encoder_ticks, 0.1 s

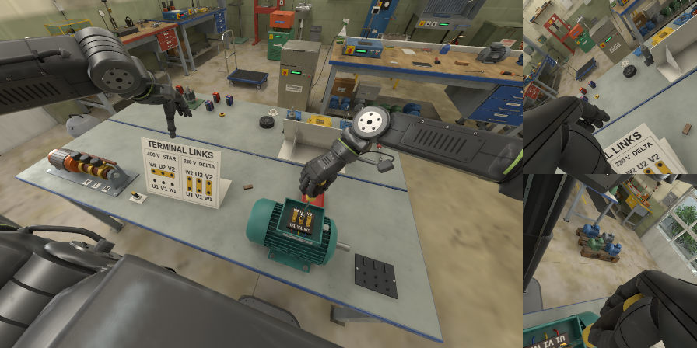R joints 97 30 -101 96 133 -69 -74, 425 -20 413, -3 0 -100, -63 77 2, 19, tips 17 23 104, 17 52 105, 4 57 105, -11 46 100, -23 50 92. L joints 8 109 3 125 83 -64 53, 444 372 527, 0 0 -100, -98 -21 0, 81, tips 13 10 103, 18 -89 104, 3 -90 105, -11 -90 102, -24 -88 86. Torso joints 937. Base. Camera 128 29 803, 61 21 -77, 33 -94 0
3154,2391,899,3142,3556,1265,1209,19,17,23,104,17,52,105,4,57,105,-11,46,100,-23,50,92,2138,3289,2087,3466,2996,1322,2649,81,13,10,103,18,-89,104,3,-90,105,-11,-90,102,-24,-88,86,937,0,0,2048

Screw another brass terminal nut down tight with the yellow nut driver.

3156,2388,898,3141,3554,1261,1207,4,16,49,94,17,42,102,5,43,100,-10,43,99,-23,50,92,2137,3290,2088,3467,2997,1322,2651,81,13,10,103,18,-89,104,3,-90,105,-11,-90,102,-24,-88,86,937,0,0,2048
